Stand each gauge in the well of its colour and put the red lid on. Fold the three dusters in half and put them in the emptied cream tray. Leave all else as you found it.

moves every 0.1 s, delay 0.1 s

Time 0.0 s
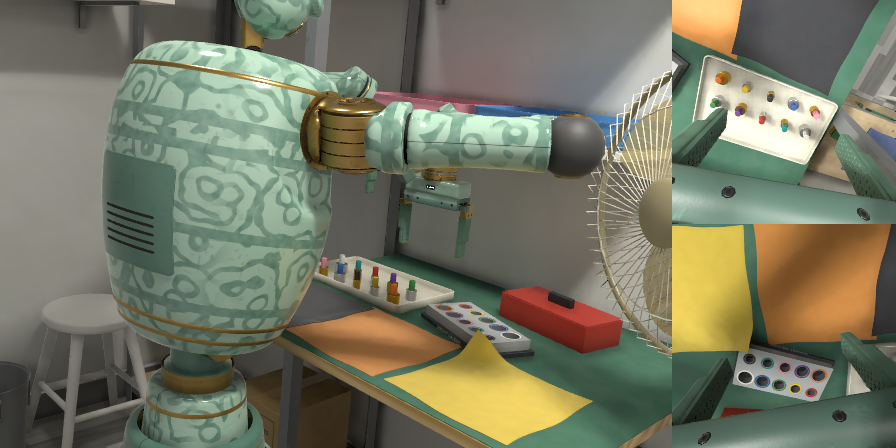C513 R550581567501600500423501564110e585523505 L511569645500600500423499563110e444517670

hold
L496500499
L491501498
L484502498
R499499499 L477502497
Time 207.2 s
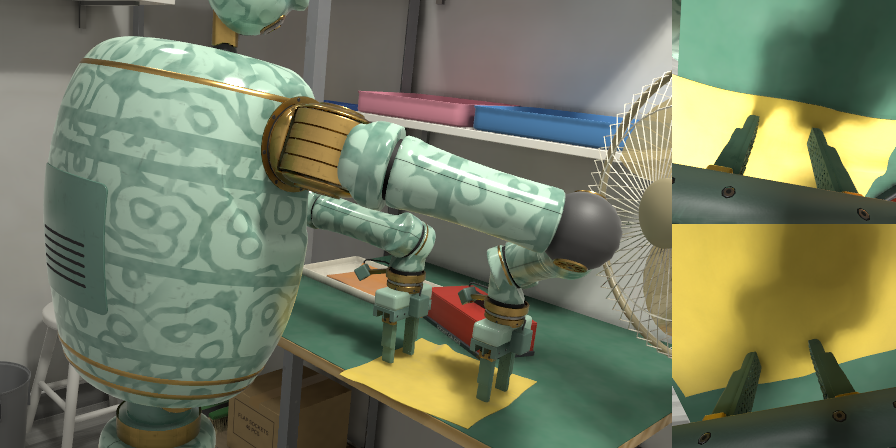C513 R574629520500600500567500574050e574543455 L538629552501600499567500574050e476564590

R499502500 L500502500
R499503500 L499503500
R500503500 L499503500
R500503499500500500493 L499503500500500500493
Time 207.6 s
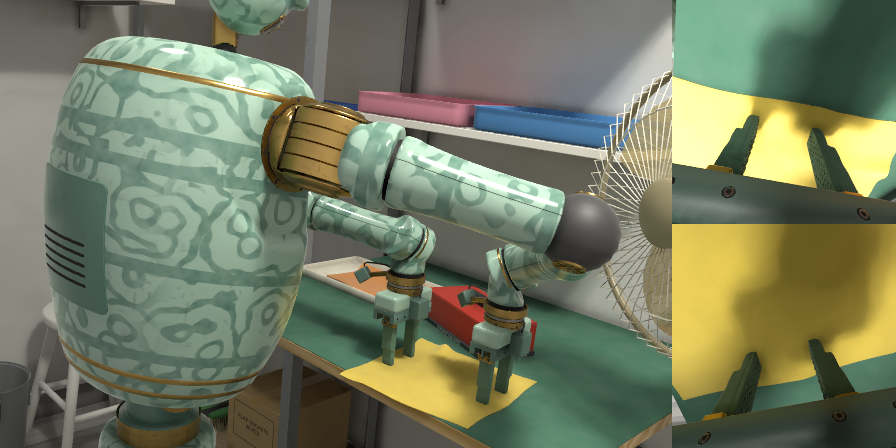C513 R574630520500600500567500575050e574543455 L538630552501600500567500574050e476564590

hold
L500503500
R500502500
R500502500500500500494 L500503500500500501493
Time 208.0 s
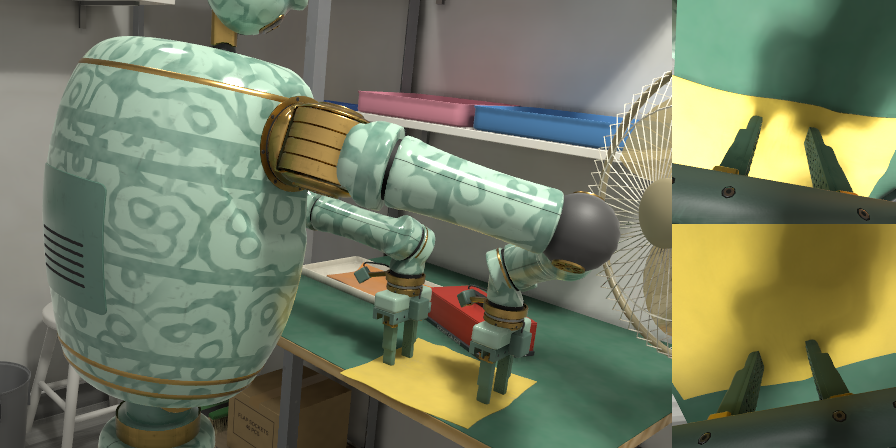C513 R574630520500600500567500574044e574543455 L538630552501600500567500574044e476565590

R500503500
R500503500500500500493 L500502500500500500493
R500502500
R500502500500500500493 L499502500499500500494
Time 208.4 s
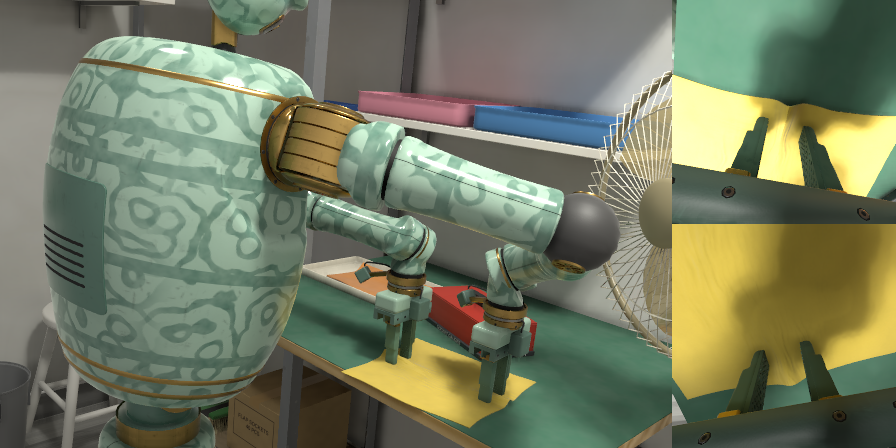C513 R574630520500600500567500575033e574543455 L538630552500600500567500574033e476564590

hold
R500502499500500500494 L499503500500500500493
hold
R500503499500500500493 L499502500500500500494
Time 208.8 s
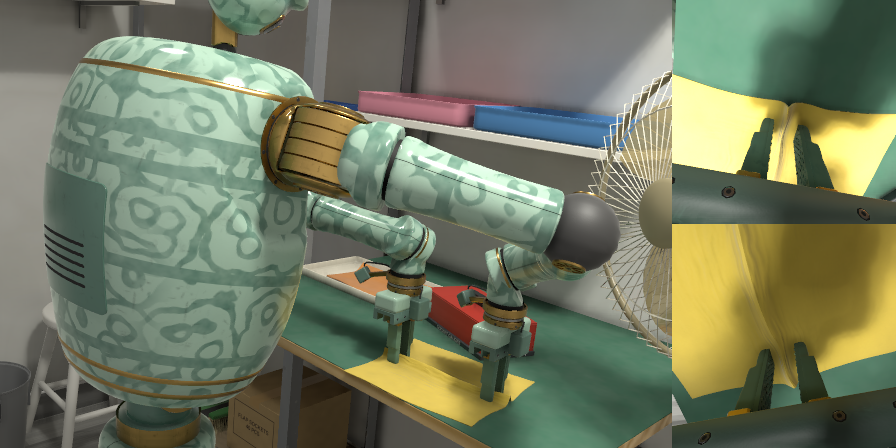C513 R574630520500600500567500575022e574543455 L538630552501600500567500574022e476564590

hold
R500502500500500500493 L500503500500500500493
hold
R501503500501501500495 L500503500500500500495
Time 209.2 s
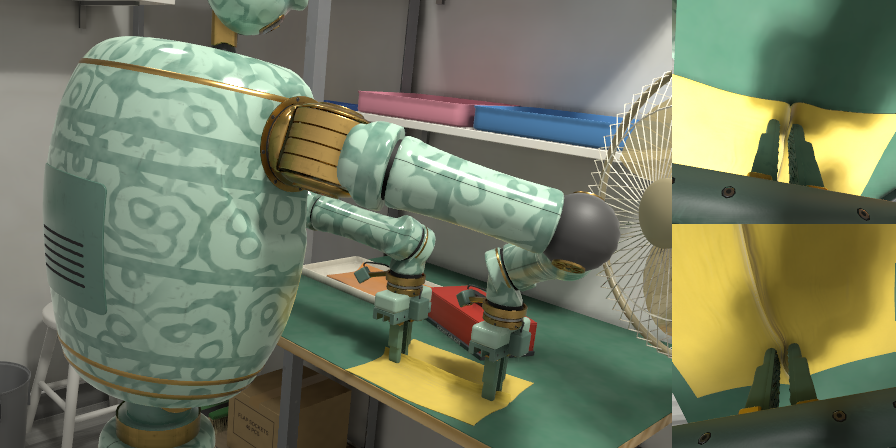C513 R574630520500600500567500575010e574543455 L538630552501600500567500574011e476565590

R500502500501501500495 L500502500500500500495
R500502499500500500500
hold
L500503500
R500503500
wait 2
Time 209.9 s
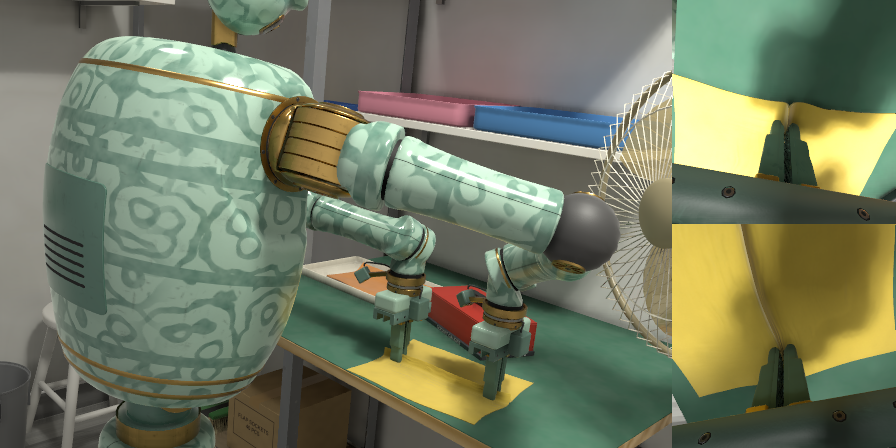C513 R574630520500600500567500574003e574543455 L538630552501600500567500574003e476564590

hold
L500502500
R501502499
hold
L500503500
hold
R500503500
hold
hold
L500502500
hold
L500503500
R500502499
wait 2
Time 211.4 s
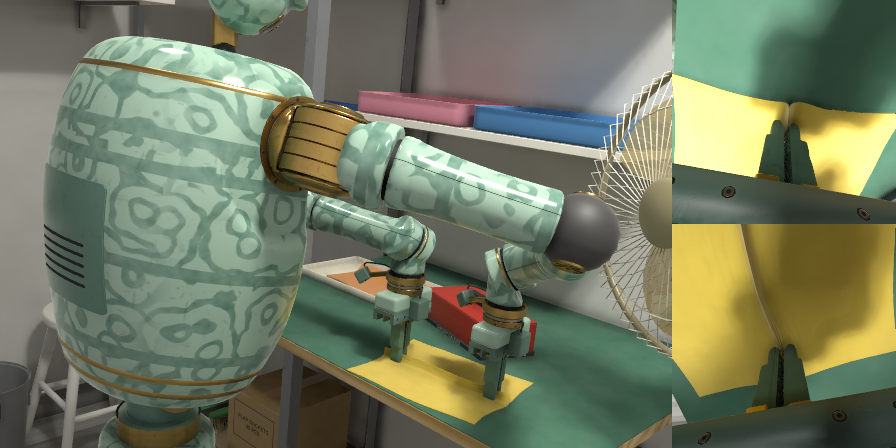C513 R574630520500600500567500574003e574543455 L538630552501600500567500574003e476564590

R501503500 L500502500
hold
hold
L500503500
R500502499
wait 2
R500503500
hold
L500502500
hold
L500503500
hold
R501502499
hold
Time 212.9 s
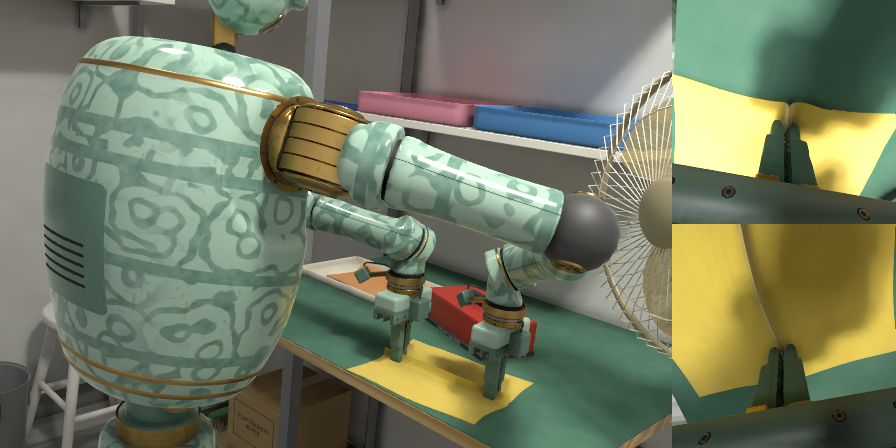C513 R574630520500600500567500574003e574543455 L538630552501600500567500574003e476564590

R500503500
L500502500
hold
L500503500
hold
R500502499
hold
hold
R500503500
L500502500
hold
L500503500
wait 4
R500502499 L500502500
hold
R500501499 L500501500
R500500500 L500500500
R500499500 L499499500
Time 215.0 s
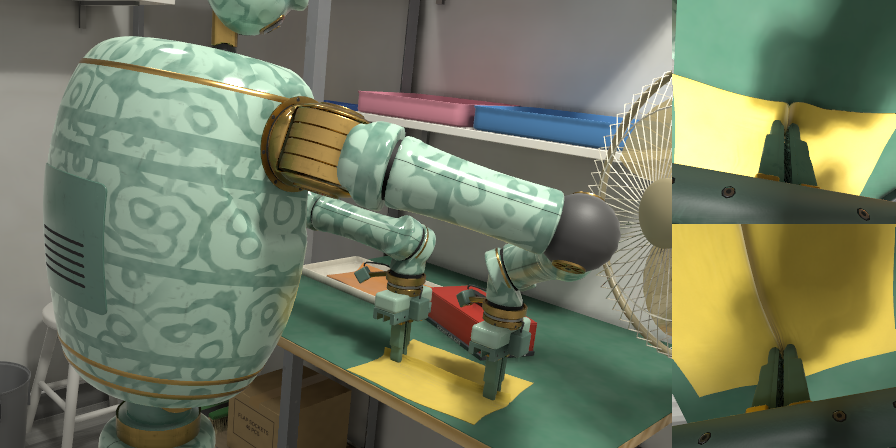C513 R574630520500600500567500574003e574543455 L538630552501600500567500574003e476564590

R500497499 L499497500
R500494499 L500494500
R500491500 L500491500
R500487500 L500488500
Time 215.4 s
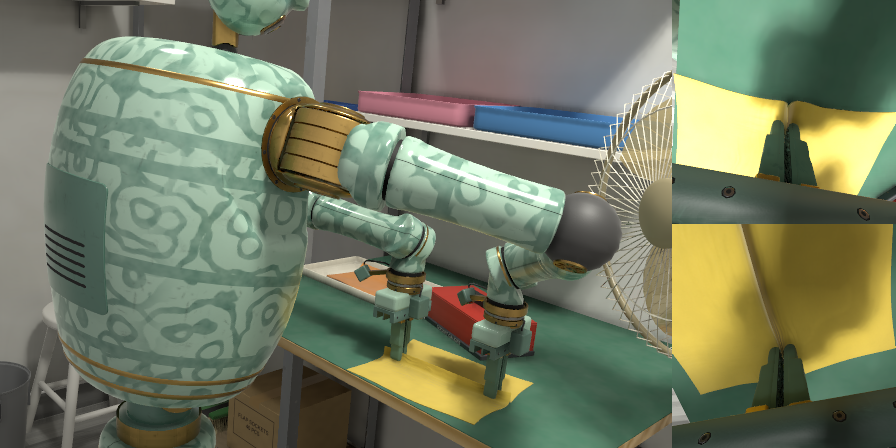C513 R574628520500600500567500574003e574542454 L538628552501600500567500574003e476563591

R499484500 L500484500
R499480500 L499480500
R500477500 L499477499
R499476500 L500476500
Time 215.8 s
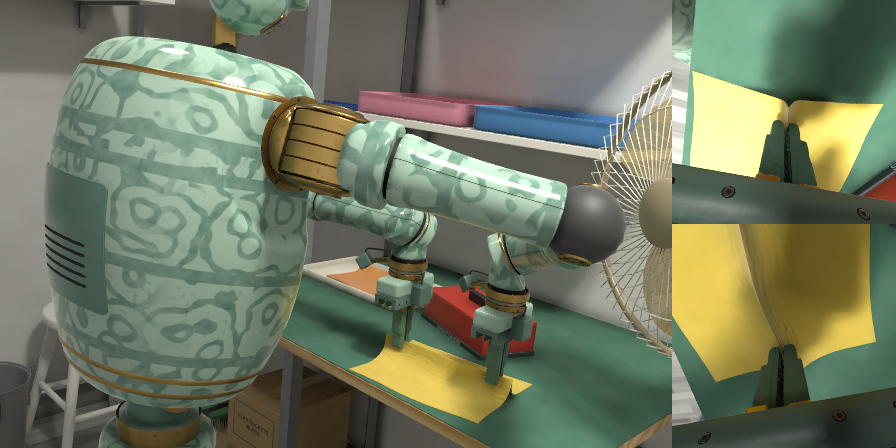C513 R574620520500600501567499574003e574539452 L538621552501600500567500574003e477559593

R500477499 L499477500
R500477499 L499477500
R499476500 L499476500
R499476500 L499476500
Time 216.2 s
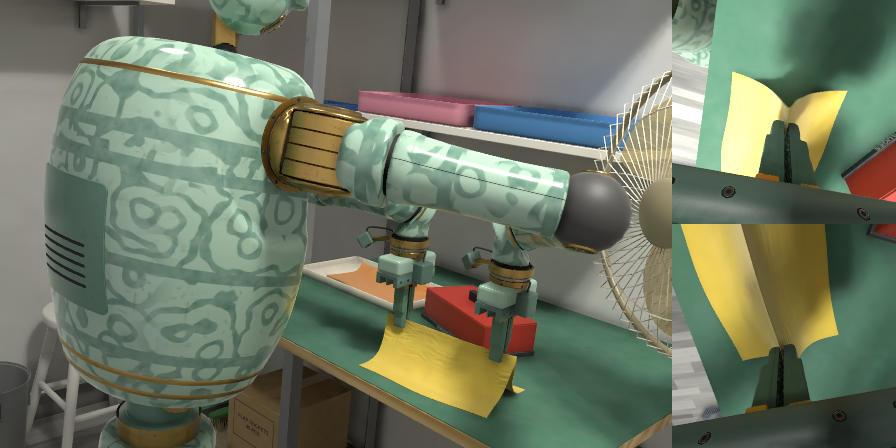C513 R574610520500600501567499574003e574534450 L538611552501600500567500574003e479553595

R500477500 L500477500500500501500
R500479499 L500479500
R500482499 L499482500
R499486500 L499486500
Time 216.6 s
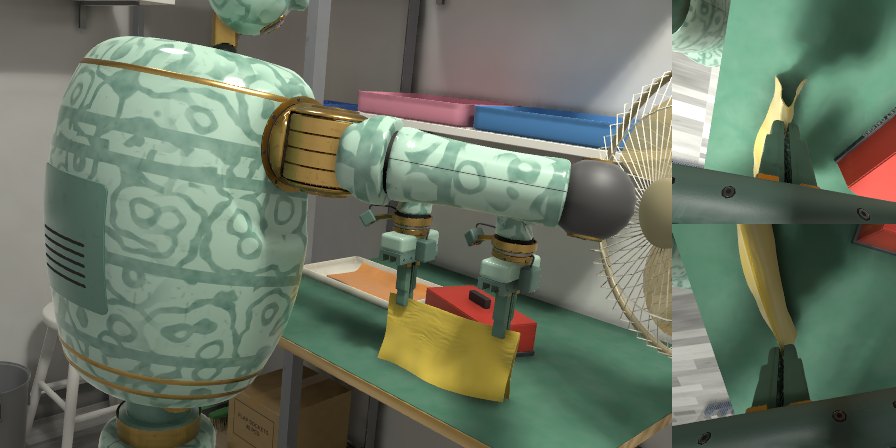C513 R574601520500600501567500574003e574531449 L538601552500600500567500574003e480547597

R499490500 L500490500
R500495500
L499498500
hold
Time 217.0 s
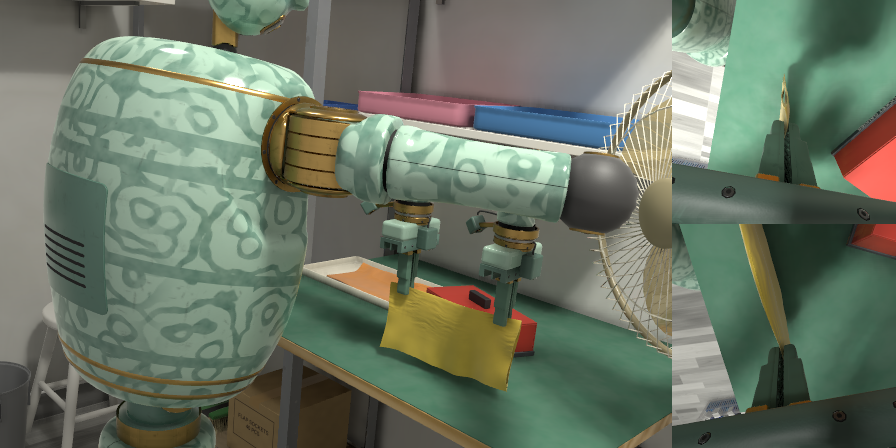C513 R574598520500600501567500574003e574530449 L538598552500600500567500574003e480545597

hold
L500500500
hold
hold
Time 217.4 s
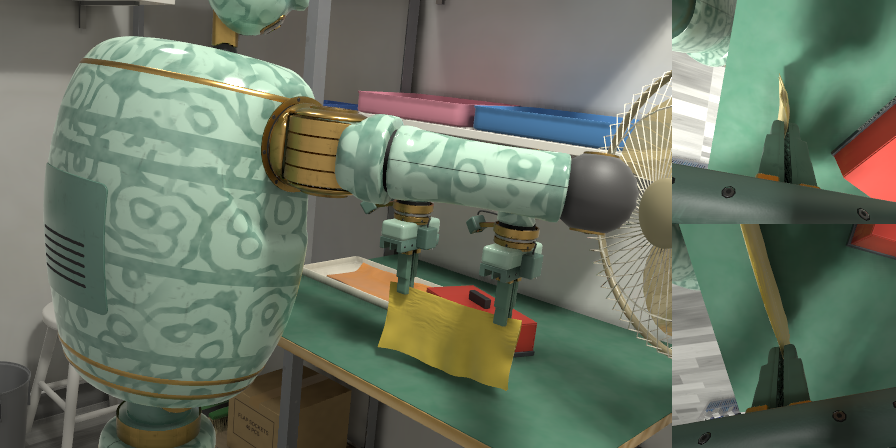C513 R574598520500600500567500574003e574530449 L538598552500600500567500574003e480545597

hold
hold
hold
hold
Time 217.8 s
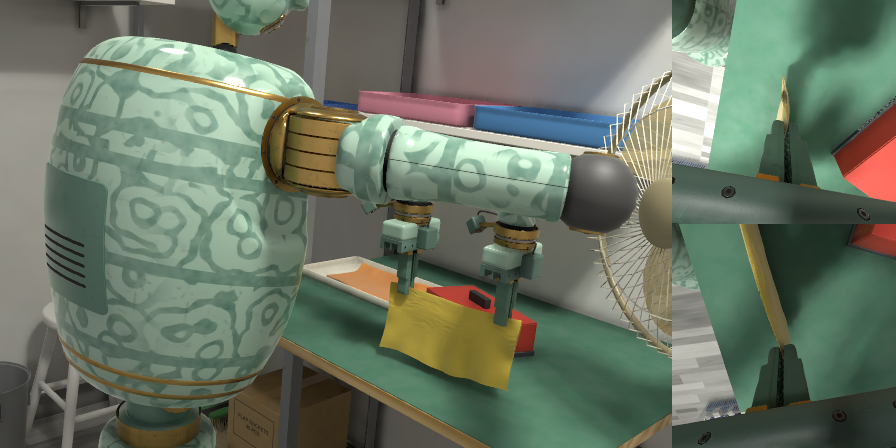C513 R574598520500600500567500574003e574530449 L538598552500600500567500574003e480545597

hold
hold
hold
hold
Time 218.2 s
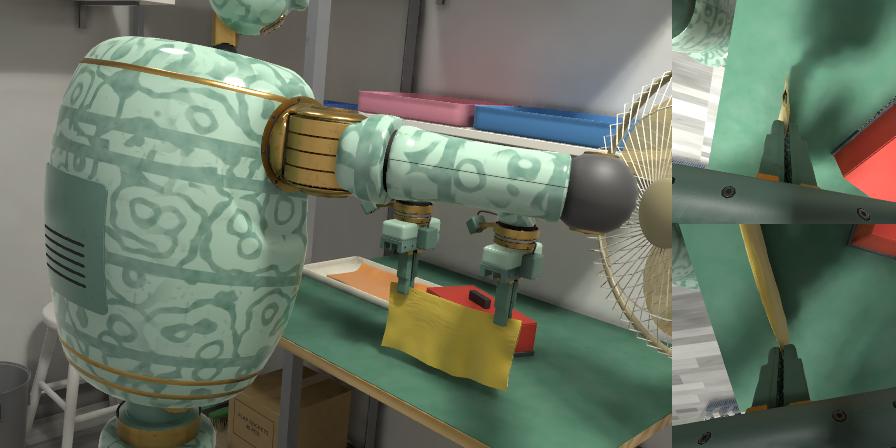C513 R574598520500600500567500574003e574530449 L538598552500600500567500574003e480545597

hold
hold
hold
hold
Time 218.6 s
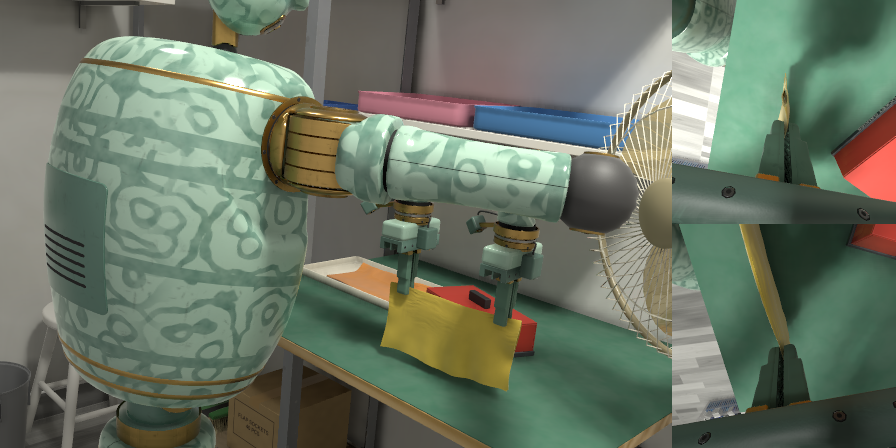C513 R574598520500600500567500574003e574530449 L538598552500600500567500574003e480545597

R496499503 L497499504500501500500
R492498508 L493499509
R487498513500502500500 L490498516500502500500
R484498517 L487498520500502500500
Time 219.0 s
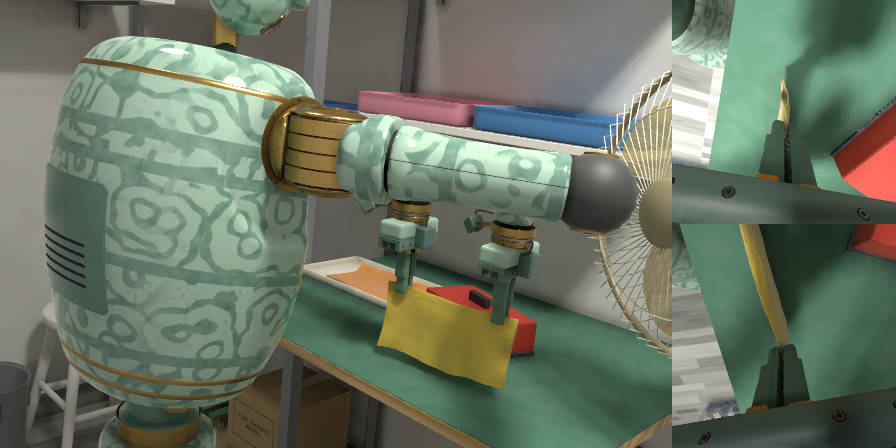C513 R572597522500600501567500574003e575530452 L536597555500600500568500573003e478545601

R480498521500503500500 L484498524500503500500
R478498524500503500500 L482498527500503500500e480503524
R476497525500503500500 L481497529500503500500e479503524
R476497525500503500500 L481498529500503500500e478502523
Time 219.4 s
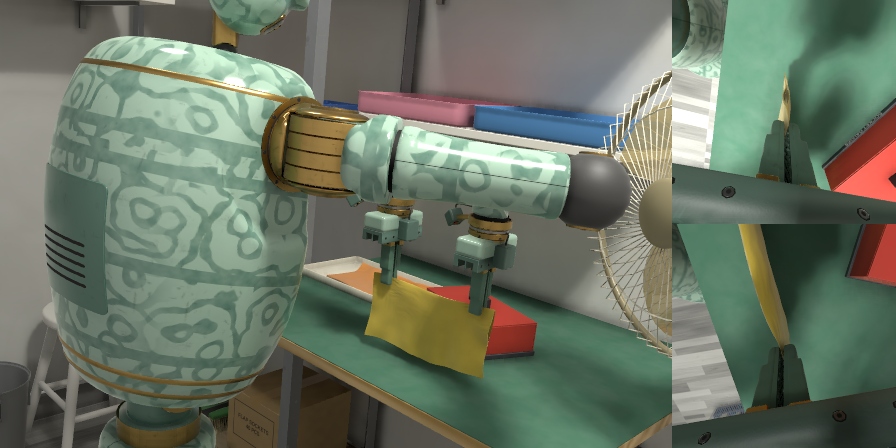C513 R563597531500600501571499571003e577531463 L529597565501600499571500571003e469546611

R477498524500504500500 L482498529500504501500e478500522
R477498525500504500500 L482498529500504501500e477500521
R477498525500503500500 L481497529501503500500e476500520
R477497525500503500500 L481497528501503500500
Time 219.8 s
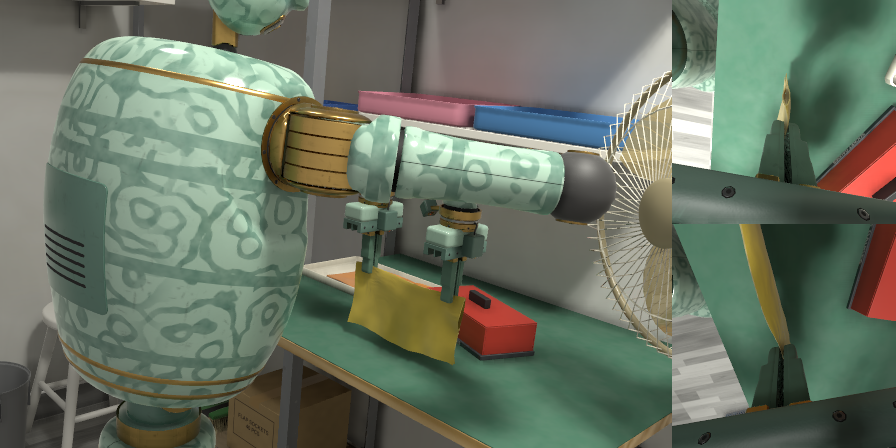C513 R553596542501600500574499567003e577533476 L521596578500600499575500567003e459546620

R476497524500503500500 L482497528500503500500
R476497524500503500500 L482498529500503501500
R477498525500503500500 L482498529500504501500
R477498525500503500500 L482497529500504500500
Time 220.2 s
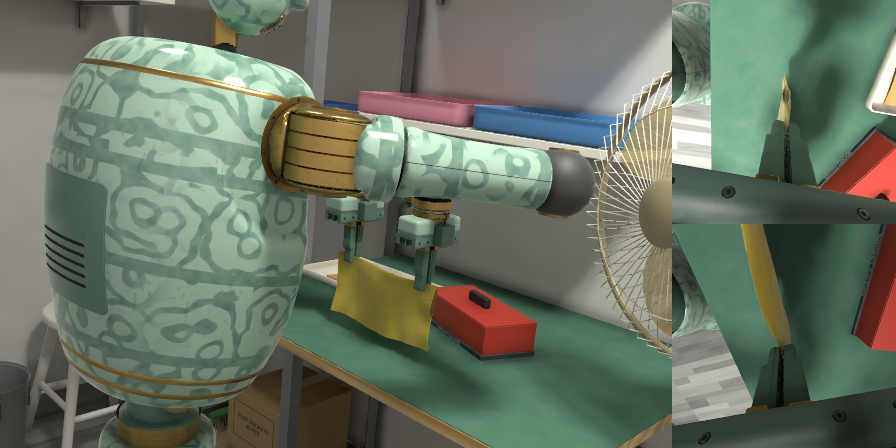C513 R543595552501600500577500563003e574533490 L512595590500600499578500563003e448546626

R477497525500503500500 L482497529500503500500
R477497525501504500500 L481498528501503500500
R477497525501504500500 L481498528501503500500
R477498524500503501500 L482498528500503500500e474502507
